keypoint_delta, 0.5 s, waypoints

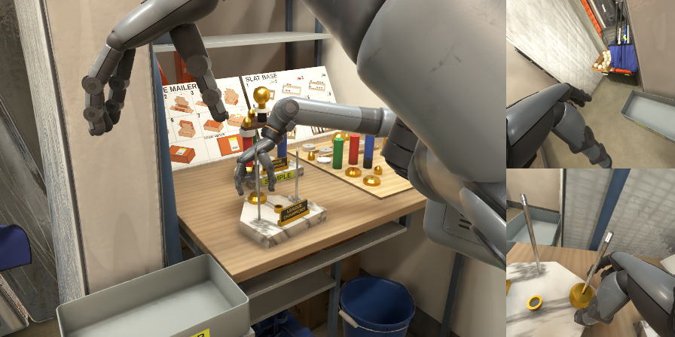R -6 445 951, 8 94 -33, -99 5 -10, 44, tips 17 5 124, 27 87 125, 6 44 74, -13 40 66. L -99 101 412, 1 100 1, 100 -1 6, 96, tips 17 13 122, 29 -106 123, 6 -107 125, -18 -107 121. Base. Camera 509, -1 38 93, 100 3 0

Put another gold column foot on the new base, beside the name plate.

R646495619470501479480499513t500501500i500500500m500500501r500500499 L501500500 B500500500
